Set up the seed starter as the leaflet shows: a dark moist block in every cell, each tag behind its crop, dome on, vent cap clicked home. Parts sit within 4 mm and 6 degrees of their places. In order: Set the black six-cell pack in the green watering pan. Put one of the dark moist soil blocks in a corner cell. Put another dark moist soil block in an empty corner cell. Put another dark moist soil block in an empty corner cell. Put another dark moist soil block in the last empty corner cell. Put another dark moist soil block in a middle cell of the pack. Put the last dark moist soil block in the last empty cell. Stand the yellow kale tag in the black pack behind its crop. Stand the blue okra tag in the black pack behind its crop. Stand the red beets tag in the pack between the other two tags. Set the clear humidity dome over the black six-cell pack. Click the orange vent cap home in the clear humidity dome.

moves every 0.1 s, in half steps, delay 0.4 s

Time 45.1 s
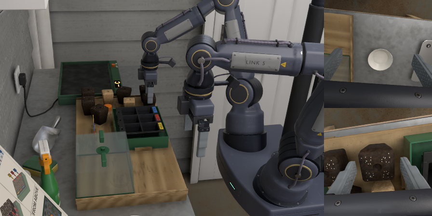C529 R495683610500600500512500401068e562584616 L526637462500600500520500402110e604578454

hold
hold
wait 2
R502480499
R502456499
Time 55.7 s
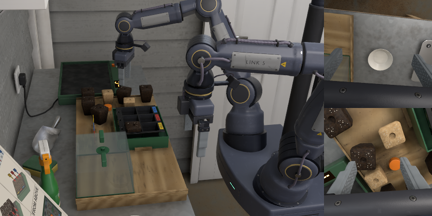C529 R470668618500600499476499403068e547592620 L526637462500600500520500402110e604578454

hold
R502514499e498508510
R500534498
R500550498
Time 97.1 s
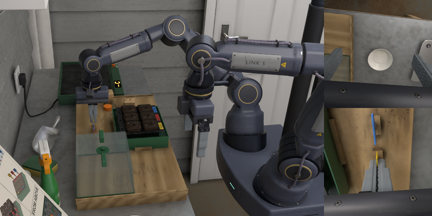C529 R446686567500600500402500483001e516608597 L526637462500600500520500402110e604578454

R580464447e544458506
R587480445500498500500
R587484445
R570488455
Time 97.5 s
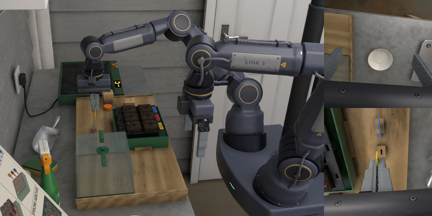C529 R451671563500600500401500483001e523600596 L526637462500600500520500402110e604578454

R548492470
R526496484
hold
hold
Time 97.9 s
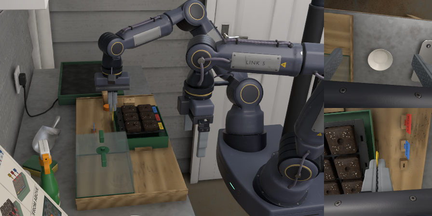C529 R468667552500600500402500482001e531593596 L526637462500600500520500402110e604578454

hold
hold
R502512500
R502526500
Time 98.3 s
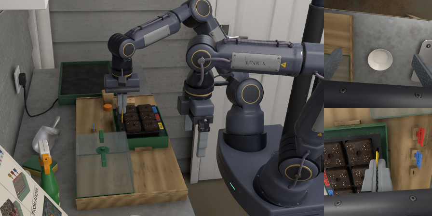C529 R474666548500600500402500482001e534591596 L526637462500600500520500402110e604578454

R502532500
R502528500
R504522501
R504516501
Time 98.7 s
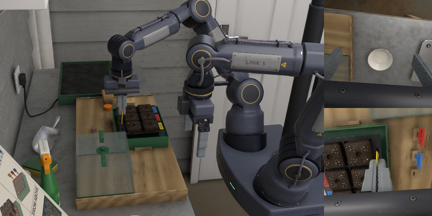C529 R474668548500600500402500482001e534591596 L526637462500600500520500402110e604578454

R502514500
R502514500
R502508500
R502502500
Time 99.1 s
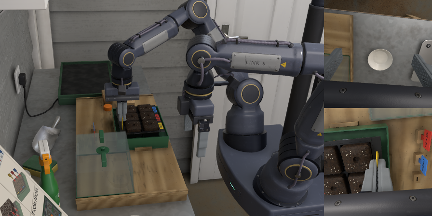C529 R474674548500600500402500482001e532592596 L526637462500600500520500402110e604578454

hold
hold
R502498500500498500527
hold
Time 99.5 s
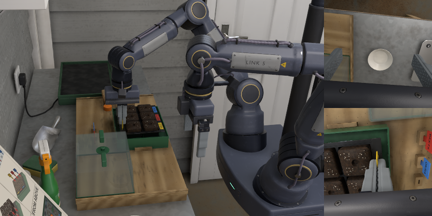C529 R474676548500600500402500482001e531592596 L526637462500600500520500402110e604578454

hold
hold
hold
hold
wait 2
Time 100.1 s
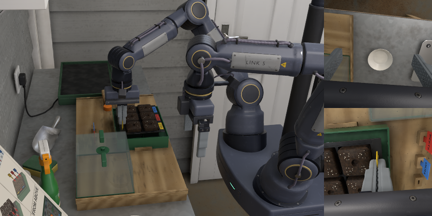C529 R474676548500600500402500481001e531593596 L526637462500600500520500402110e604578454

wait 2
R502478500
R498458501
R478446507
R454450514500502500500e480514497
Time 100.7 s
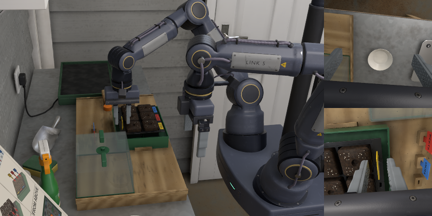C529 R474676548500600500402500481028e531593596 L526637462500600500520500402110e604578454

R432484519
R421516522
R434526519
R458518513
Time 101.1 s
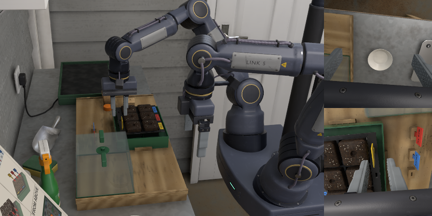C529 R470667549500600500402500481028e532592595 L526637462500600500520500402110e604578454

R480508508
hold
hold
hold
